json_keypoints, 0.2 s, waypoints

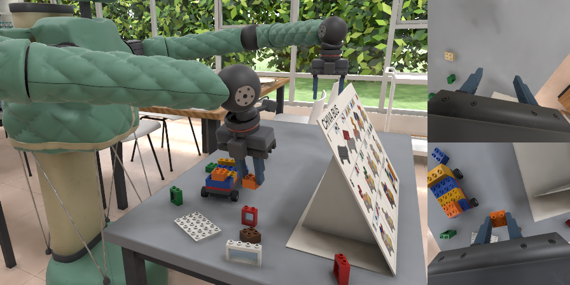R 745 -423 847, 9 27 -96, 96 -29 1, 30. L 897 102 927, 0 0 -100, 100 -4 0, 67. Base. Camera 874 -1083 1154, -29 90 -32, 95 30 -2
{"right": {"points": [734.2, -455.1, 962.0, 720.9, -415.9, 846.6, 769.0, -430.6, 847.1]}, "left": {"points": [896.0, 102.4, 1046.5, 940.2, 100.5, 926.7, 852.9, 103.8, 926.4]}, "base": [0.0, 0.0, 0.000]}

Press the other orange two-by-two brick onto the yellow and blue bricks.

{"right": {"points": [705.6, -415.1, 977.1, 692.8, -377.4, 862.1, 732.2, -385.9, 862.0]}, "left": {"points": [896.1, 102.3, 1046.5, 940.2, 100.5, 926.7, 852.9, 103.8, 926.3]}}
